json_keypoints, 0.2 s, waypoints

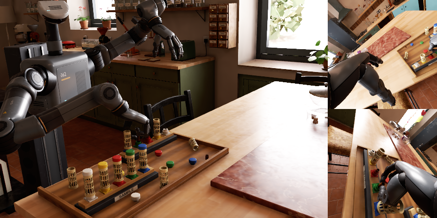R 513 -163 69, -1 1 -100, 82 57 0, 1, tips 17 33 107, 25 56 109, 6 44 71, -13 40 63. L 504 161 334, 0 0 -100, -97 26 0, 96, tips 17 13 122, 29 -106 123, 6 -107 125, -18 -107 121. Camera 1048 -1196 549, -37 88 -30, 93 37 -4
{"right": {"points": [514.2, -163.7, 189.0, 504.7, -168.9, 69.0, 522.0, -157.0, 69.0], "thumb": [17.0, 32.6, 107.1], "index": [24.8, 56.4, 109.1], "middle": [5.6, 43.9, 71.3], "ring": [-13.2, 40.2, 63.5]}, "left": {"points": [503.7, 161.3, 453.6, 447.7, 176.3, 333.6, 559.9, 146.7, 333.6], "thumb": [16.9, 12.6, 122.0], "index": [29.1, -106.0, 123.5], "middle": [5.6, -106.9, 124.6], "ring": [-18.0, -107.0, 121.0]}}

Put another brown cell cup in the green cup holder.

{"right": {"points": [515.1, -164.3, 185.9, 506.1, -169.3, 65.9, 522.5, -157.9, 65.8], "thumb": [17.3, 34.6, 106.6], "index": [24.8, 54.8, 108.4], "middle": [5.6, 43.8, 71.8], "ring": [-13.1, 40.2, 63.4]}, "left": {"points": [503.6, 161.1, 453.7, 447.7, 176.1, 333.7, 559.8, 146.5, 333.7]}}
